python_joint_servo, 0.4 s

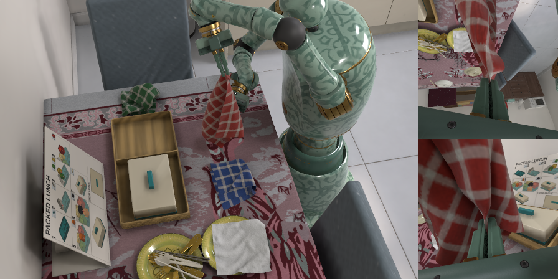R joints 40 21 -68 127 -4 -46 -121, 431 99 204, 63 78 -4, 78 -63 1, 3. L joints 164 -5 -136 76 -106 159 56, 425 129 461, -20 64 -74, -96 0 26, 2. Torso joints 249. Base. Camera 675 1277 1629, -10 -61 -79, -98 19 -1
right.servo_j([0.693, 0.372, -1.178, 2.220, -0.062, -0.808, -2.118])
right.gripper.move(0.003)
left.servo_j([2.857, -0.091, -2.379, 1.334, -1.851, 2.781, 0.978])
left.gripper.move(0.002)
torso.move(0.249)
base.move(0.000, 0.000, 0.000)

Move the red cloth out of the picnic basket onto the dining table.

right.servo_j([0.964, 0.612, -1.225, 2.318, 0.332, -0.759, -2.161])
right.gripper.move(0.001)
left.servo_j([2.819, -0.010, -2.288, 1.338, -1.850, 2.735, 1.098])
left.gripper.move(0.001)
